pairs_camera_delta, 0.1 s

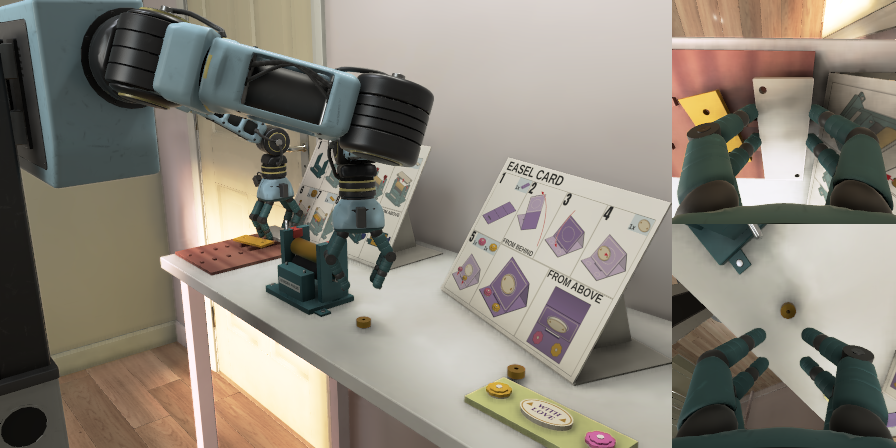R 39 89 1093, 3 99 15, 100 -4 7, 36, tips 18 -26 131, 19 26 131, -19 26 131, -19 -26 131. L -143 17 1616, 3 96 27, 80 -18 57, 47, tips 19 31 130, 19 -32 131, -19 -32 131, -19 32 131. Base. Camera 479, -3 -96 -27

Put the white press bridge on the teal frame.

R: position x=+9 y=+19 z=+1 rotation rx=-0.1 ry=-1.4 rz=-0.8 thumb thumb_x=+0 thumb_y=+0 thumb_z=+0 index index_x=+0 index_y=+0 index_z=+0 middle middle_x=+0 middle_y=+0 middle_z=+0 ring ring_x=+0 ring_y=+0 ring_z=+0 | L: position x=+0 y=+0 z=+0 grip=-15 thumb thumb_x=+0 thumb_y=-30 thumb_z=-11 index index_x=+0 index_y=+48 index_z=-23 middle middle_x=+0 middle_y=+46 middle_z=-23 ring ring_x=+0 ring_y=-45 ring_z=-22
